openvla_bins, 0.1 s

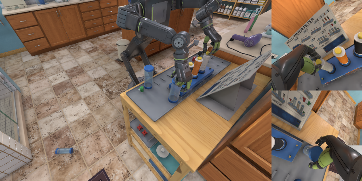R 225 -42 676, -17 47 87, 52 79 -33, 76, tips 15 1 124, 24 92 126, 6 92 125, -10 40 66, -21 39 60. L 457 -242 798, 6 75 65, -61 -49 62, 17, tips 15 -30 124, 24 -62 125, 7 -61 126, -10 -43 56, -22 -42 51. Base. Camera 1379, -3 -71 -70

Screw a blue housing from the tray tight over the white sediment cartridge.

128 128 128 128 128 128 196 128 129 128 128 127 128 128 126 128 128 128 128 128 128 128 128 128 128 128 128 128 6 128 129 129 128 128 128 128 128 128 128 128 128 128 128 128 128 128 128
